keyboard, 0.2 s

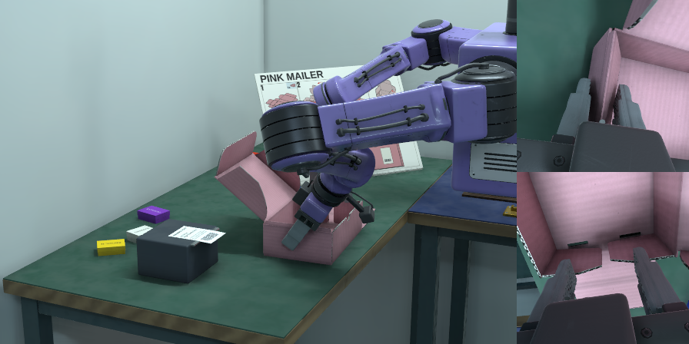R 153 557 1759, -1 100 1, -93 -1 37, 62. L 64 587 1576, -46 81 35, 37 -18 91, 27. Base. Camera 632, 0 28 96, 100 1 0

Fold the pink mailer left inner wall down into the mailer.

L> a1 f5 s1 k4 j5 x10
